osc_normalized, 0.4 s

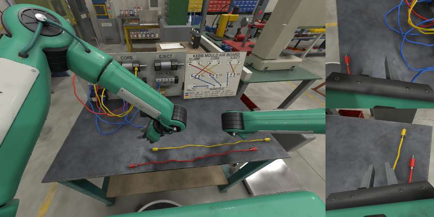R 449 -433 870, 28 -65 -71, -92 -40 0, 26. L 444 57 916, 26 66 -71, 94 -35 1, 26. Base. Head -6 44. Camera 137 -10 1364, 71 -7 -70, -10 -100 0

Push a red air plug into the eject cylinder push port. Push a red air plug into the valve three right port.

[-0.340, -0.235, -0.013, -0.007, 0.011, -0.401, 0.54, -0.391, 0.184, -0.203, 0.003, 0.001, 0.443, 0.54, 0.000, 0.000, 0.000, 0.000, 0.000]
